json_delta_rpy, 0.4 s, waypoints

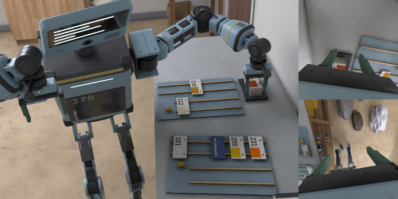R 398 -167 363, 0 0 -100, 0 -100 0, 110. L 199 712 110, 0 0 -100, -28 -96 0, 66. Base. Camera 1407 1 1088, -79 14 -59, 24 97 -9

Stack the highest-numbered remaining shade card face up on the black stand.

{"right": {"position": {"x": 0.1, "y": 0.1, "z": 0.1}}, "left": {"position": {"x": 138.6, "y": -63.2, "z": -23.7}, "rotation": {"roll": -0.1, "pitch": 0.1, "yaw": -2.2}}, "base": {"forward": -0.1, "left": 0.0, "turn_left": 0.0}}
